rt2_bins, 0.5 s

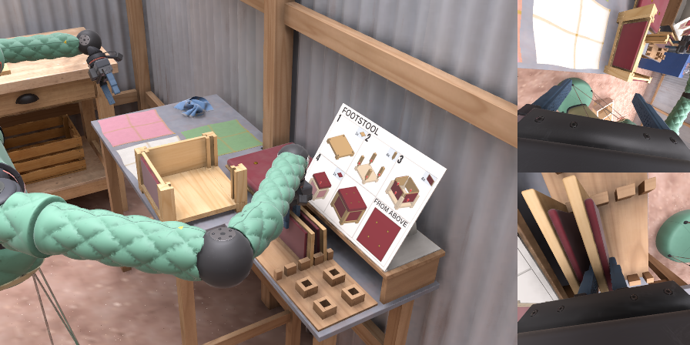R 814 -314 97, 0 0 -100, -100 0 0, 21. L 550 437 251, 13 -64 -76, -1 -77 64, 110. Base. Camera 69 -1431 1103, 42 74 -53, 87 -49 1

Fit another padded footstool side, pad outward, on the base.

0 128 127 144 128 128 128 255 128 128 128 128 128 128 0 128 128 128
